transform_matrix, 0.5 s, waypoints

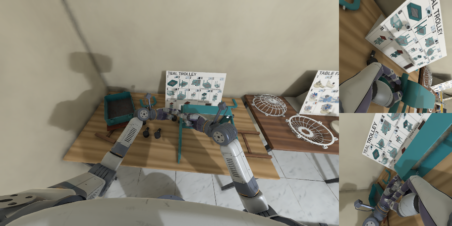R 497 -17 239, 24 97 -6, 75 -22 -63, 0, tips 16 38 124, 17 53 126, 6 44 68, -10 41 60, -22 40 55. L 583 -9 160, -1 -100 -3, -75 -1 66, 14, tips 16 -31 124, 24 -60 125, 6 -61 125, -10 -43 55, -22 -42 50. Base. Head 5 49. Camera 127 7 678, 65 5 -76, 8 -100 0
right matrix: 0.624 0.745 0.236 0.497 -0.103 -0.221 0.970 -0.017 0.775 -0.629 -0.061 0.239; gripper: 0.000; thumb: 0.016 0.038 0.124; index: 0.017 0.053 0.126; middle: 0.006 0.044 0.068; ring: -0.010 0.041 0.060; little: -0.022 0.040 0.055
left matrix: 0.661 -0.750 -0.005 0.583 -0.023 -0.013 -1.000 -0.009 0.750 0.661 -0.026 0.160; gripper: 0.014; thumb: 0.016 -0.031 0.124; index: 0.024 -0.060 0.125; middle: 0.006 -0.061 0.125; ring: -0.010 -0.043 0.055; little: -0.022 -0.042 0.050
base: 0.000 0.000 0.000
head: 0.082 0.859

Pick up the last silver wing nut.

right matrix: 0.665 0.643 0.380 0.514 -0.409 -0.111 0.906 -0.063 0.625 -0.758 0.189 0.201; thumb: 0.017 0.043 0.123; index: 0.018 0.047 0.124; middle: 0.006 0.044 0.067
left matrix: 0.661 -0.750 -0.007 0.583 -0.025 -0.013 -1.000 -0.011 0.750 0.661 -0.027 0.160; gripper: 0.000; thumb: 0.017 -0.042 0.121; index: 0.023 -0.055 0.123; middle: 0.006 -0.055 0.123; little: -0.021 -0.040 0.052
head: 0.083 0.859
